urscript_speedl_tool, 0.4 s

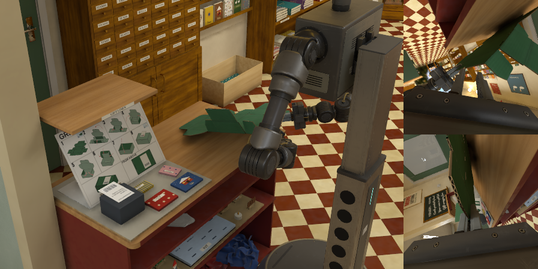R 324 1084 2038, -98 17 4, 17 98 -14, 3. L 274 1064 1872, -8 26 96, -80 -60 10, 26. Base. Camera 1213, 0 50 87, 100 0 0

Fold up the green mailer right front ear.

speedl(in_tool([0.000, 0.000, 0.000, 0.00, 0.00, 0.00]), a=5) # right
rq_move(255) # right
speedl(in_tool([-0.035, -0.028, 0.082, -0.34, 0.42, 1.00]), a=5) # left
rq_move(195) # left
set_base([0.000, 0.000, 0.000])
